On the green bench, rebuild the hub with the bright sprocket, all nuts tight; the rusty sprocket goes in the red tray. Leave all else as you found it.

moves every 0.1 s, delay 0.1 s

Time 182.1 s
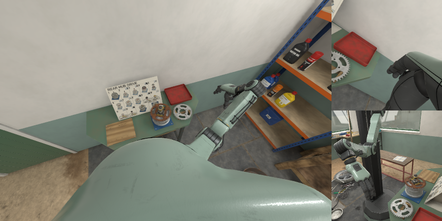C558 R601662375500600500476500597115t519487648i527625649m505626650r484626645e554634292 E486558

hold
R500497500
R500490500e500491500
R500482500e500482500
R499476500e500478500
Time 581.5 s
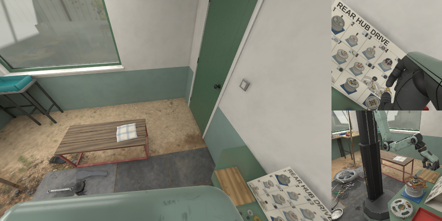C545 R662689231500600500598500520005t522539629i524574631m508552589r487548579e553662226 E586545

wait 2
B500500498
B500500494
B500500489
B500500484
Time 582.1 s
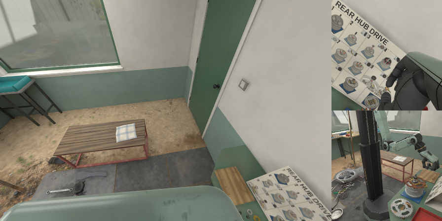C545 R662689231500600500598500520005t522539629i524574631m508552589r487548579e553662226 E586545

B500500480
R500500499 B500500476
B500500472
B500500468
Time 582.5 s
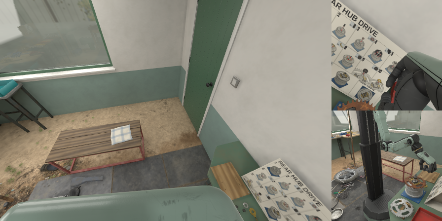C545 R662689231500600500598500520005t522539629i524574631m508552589r487548579e553662226 E586545

B500500464
R500500499 B500500460
B500500457
B500500454
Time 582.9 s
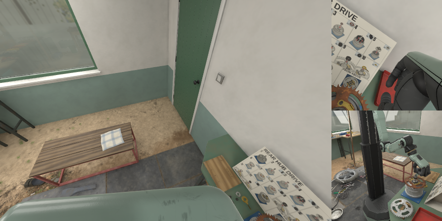C545 R662690231500600500598500520005t522539629i524574631m508552589r487548579e553662226 E586545

B500500450
B500500447
B500500444
B500500442
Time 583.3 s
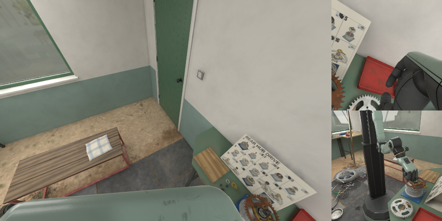C545 R662690231500600500598500520005t522539629i524574631m508552589r487548579e553662226 E586545

B500500440
B500500437
R500500499 B500500435
B500500434
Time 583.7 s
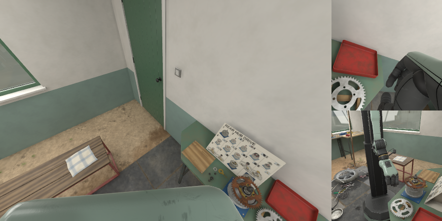C545 R662690231500600500598500520005t522539629i524574631m508552589r487548579e553662226 E586545

B500500433
B500500431
B500500430
B500500430
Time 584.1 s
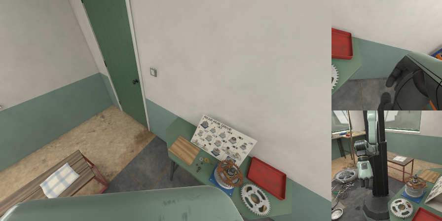C545 R662690230500600500598500520005t522539629i524574631m508552589r487548579e553662226 E586545

B500500430
B500500430
B500500430
B500500431
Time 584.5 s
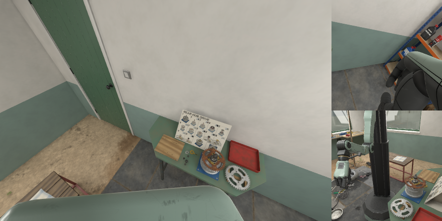C545 R662690230500600500598500520005t522539629i524574631m508552589r487548579e553662226 E586545

B500500432
B500500432
B500500434
B500500436
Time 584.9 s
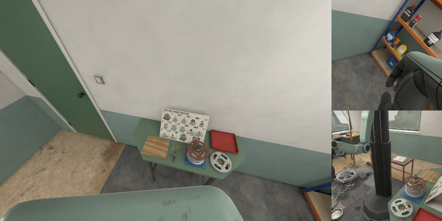C545 R662690230500600500598500520005t522539629i524574631m508552589r487548579e553662226 E586545

B500500438
B500500439
B500500442
B500500445
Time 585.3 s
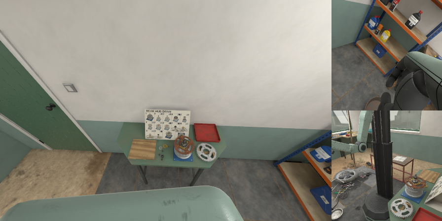C545 R662690230500600500598500520005t522539629i524574631m508552589r487548579e553662226 E586545

B500500448
B500500451
R499500501 B500500454
B500500457
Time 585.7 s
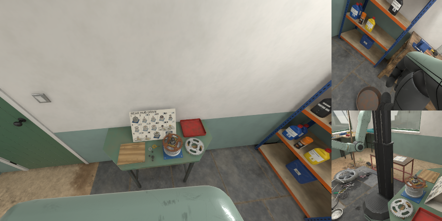C545 R662690231500600500598500520005t522539629i524574631m508552589r487548579e553662226 E586545

B500500461
B500500465
B500500469
R500499501 B500500473
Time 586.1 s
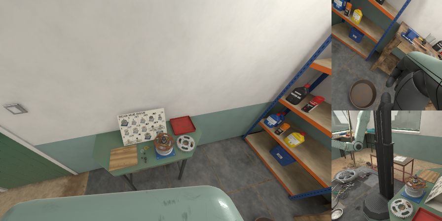C545 R662690231500600500598500520005t522539629i524574631m508552589r487548579e553662226 E586545

B500500477
B500500481
B500500485
R500500501 B500500490
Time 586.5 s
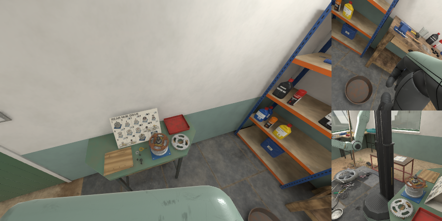C545 R662689231500600500598500520005t522539629i524574631m508552589r487548579e553662226 E586545

B500500494
B499500498
B493500500
R500500500 B484500501
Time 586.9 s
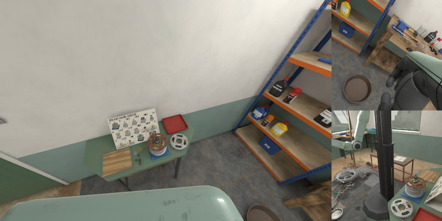C545 R662690231500600500598500520005t522539629i524574631m508552589r487548579e552662226 E586545

B474500501
B465500500
B457500500
B451500500
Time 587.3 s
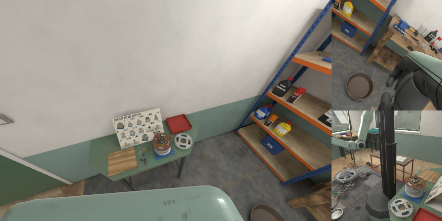C545 R662690231500600500598500520005t522539629i524574631m508552589r487548579e553662226 E586545

B447500500
B443500499
B441500499
B441500500
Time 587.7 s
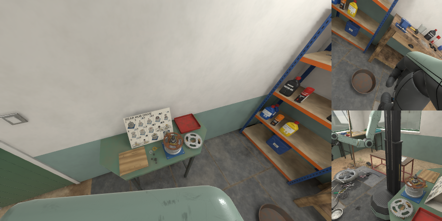C545 R662690231500600500598500520005t522539629i524574631m508552589r487548579e553662226 E586545

B443500500
B446500500
B450500499
B456500499
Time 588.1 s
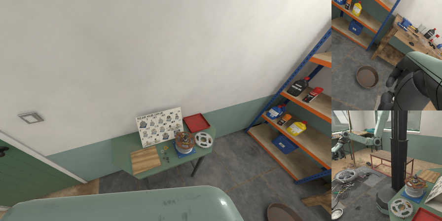C545 R663689231500600500598500520005t522539629i524574631m508552589r487548579e553662226 E586545

B463500500
B472500500
B481500500
B490500500
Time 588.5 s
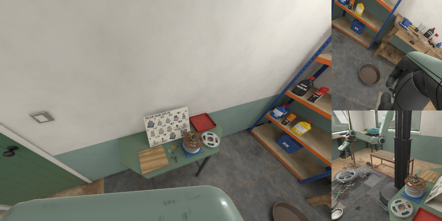C545 R663689231501600500598499520005t522539629i524574631m508552589r487548579e554662226 E586545

B497500502
B501500506
B501500513
B500500520
